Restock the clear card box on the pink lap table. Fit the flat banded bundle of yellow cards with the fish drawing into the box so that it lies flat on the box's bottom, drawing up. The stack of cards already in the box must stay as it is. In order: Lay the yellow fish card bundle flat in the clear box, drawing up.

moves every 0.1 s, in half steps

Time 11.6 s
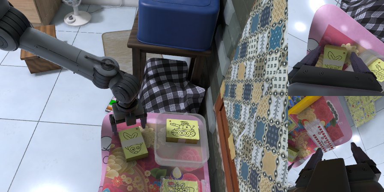C549 R475653272500600500459500409094e385588269 L490682370500600500596500529094e409592390

L503478482
L504498484500498500500
L503508489
hold
L500502500
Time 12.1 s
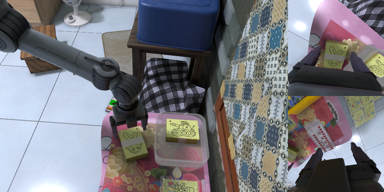C549 R475653271500600500459500409094e385588269 L490680366500600500595500530094e410592389

hold
hold
L500502506
L496506516
L495510518
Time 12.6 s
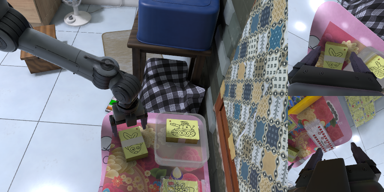C549 R475653271500600500459500409094e385588269 L490681368500600500595500530094e410592389

L494514516
L496520509
L499522502
L501518498
L501514498500500500460e506500492
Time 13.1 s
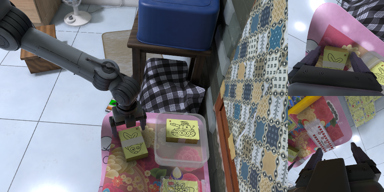C549 R475653271500600500459500409094e385588269 L489687370500600500595500530094e411592390

L500510500500500500460
L500506500500500500460
L500502500
hold
L500500500500500500460
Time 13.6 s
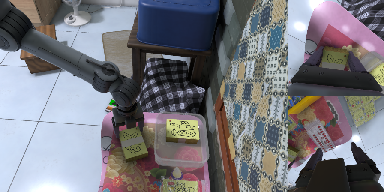C549 R475653271500600500459500409094e385588269 L489688370500600500595500530078e411592389

L500500500500500500490
L500500500500500500490
L500500500500500500490
hold
hold
L500500500500500500517
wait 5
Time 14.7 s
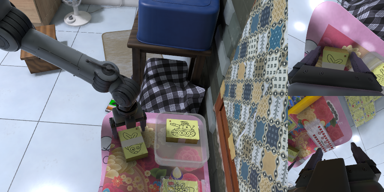C549 R475653271500600500459500409094e385588269 L489688370500600500595500530094e411592389

L500488500
L500470500
L501462496
L503464489
L503478482
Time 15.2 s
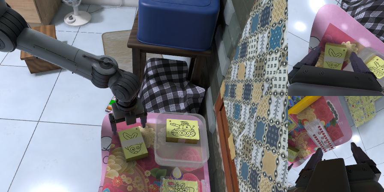C549 R475653272500600500459500409094e385588269 L490680368501600500595499530094e408592389

L503498482
L503508489
hold
L500502500
hold
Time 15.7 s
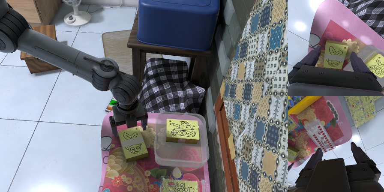C549 R475653272500600500459500409094e385588269 L490681366500600500595500530094e410592388

hold
L498502507500498500500
L496506514
L494512516
L496516516
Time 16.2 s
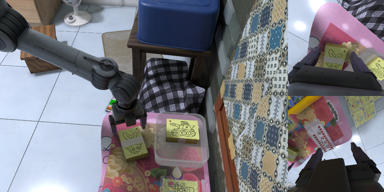C549 R475653271500600500459500409094e385588269 L489683369500600500595500531094e409592389

L496518509
L499520504
L500520500
L502516499500500500460
L502508499500500500460
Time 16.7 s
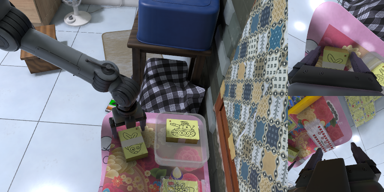C549 R475653271500600500459500409094e385588269 L489687370500600500595500531094e411592389

L500504500500500500460
L500502500500500500460
L500500500500500500460
L500500500500500500490
L500500500500500500490
L500500500500500500490
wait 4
L502478499500502500500
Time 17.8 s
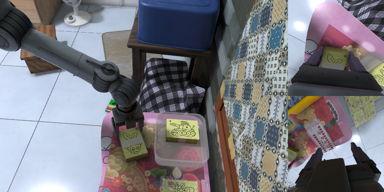C549 R475653271500600500459500409094e385588269 L489688370500600500595500530078e411592390

L506456498502506499500
L515454500503516497500
L521462502505528495500
L523468502507534494500
L527468499507534494500
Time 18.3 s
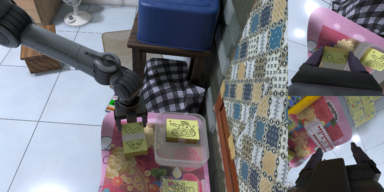C549 R475653271500600500459500409094e385588269 L493677370504600504599496512078e411591394

L528470496507536494500
L530472496507534494500
L532472495507534494500
L535472492507534494500
L537474492507534494500
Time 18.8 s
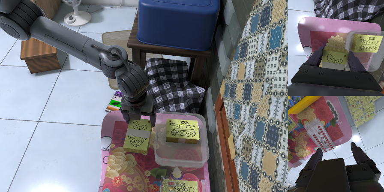C549 R475653271500600500459500409094e385588269 L502669369512599509597490477078e418590400

L537476490507534494500
L539478489507534494500
L538482487507534494500
L540482487507534494500
L539482485507534494500
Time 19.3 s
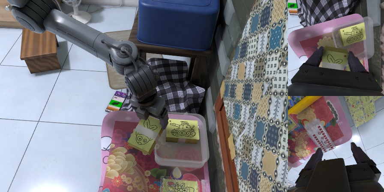C549 R475653271500600500459500409094e385588269 L512663365521597511583488446078e428587404

L539484485505534495500e533490505
L537486484505534495500e532490504
L536488482507534494500e537486506
L536488482507534494500e539484506
L539488483507534494500e538482504
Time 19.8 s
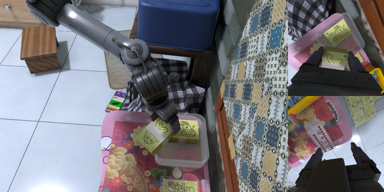C549 R474653271500600500459500409094e385588269 L523660361529595509560489421078e438583406

L538490481507534494500e538482502
L536492480507534494500e536482502
L533492478507534494500e534482501
L531494479507534494500e533482499
L531496479507534494500e532484497
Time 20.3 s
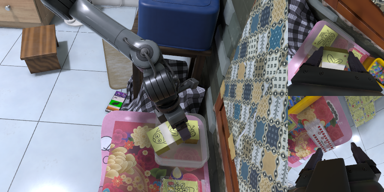C549 R475653271500600500459500409094e385588269 L533658355537593504530492405078e448577407

L531496479507534494500
L531496479507534494500
L530496479507534494500
L528500480507532494500
L526506482505524496500
